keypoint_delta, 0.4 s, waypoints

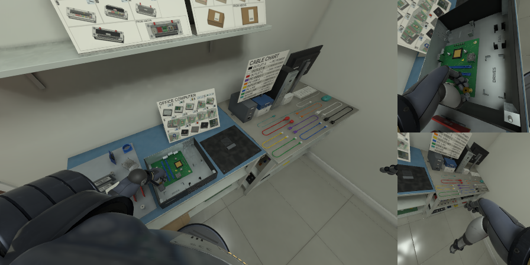R 513 353 107, 0 100 0, 37 0 93, 96, tips 15 -12 123, 21 106 124, 4 106 125, -13 107 122, -28 104 102. L -212 741 262, -9 98 -18, -39 -20 -90, 10, tips 14 -34 123, 24 -59 124, 6 -60 124, -10 -40 60, -21 -40 54. Base. Camera 787, 0 76 65, 100 0 0

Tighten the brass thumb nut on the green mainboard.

R500500502500500499500500499 L516502483465501557480497510t505478491i497510496m499509496r500499498l500499497 B500500500
